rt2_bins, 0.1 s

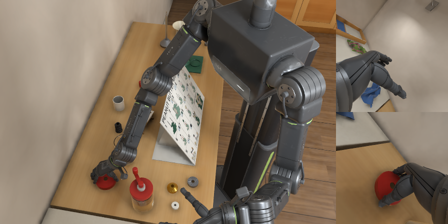R 576 -134 814, 0 0 -100, 90 -44 0, 80, tips 13 -5 105, 18 87 105, 3 88 105, -11 85 102, -24 83 88. L 507 282 1259, 47 -88 -3, -88 -47 9, 81, tips 13 10 103, 18 -89 104, 3 -89 105, -11 -90 102, -24 -88 86. Base. Camera 684 555 1972, -34 -57 -75, -87 50 0

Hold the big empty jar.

0 128 128 128 128 128 128 50 128 128 128 128 128 128 128 129 127 128 128 128 128 128 128 128 128 128 128 128 128 0 128 128 128 128 128 128 128 128 128 128 128 128 128 128 128 128 128 128
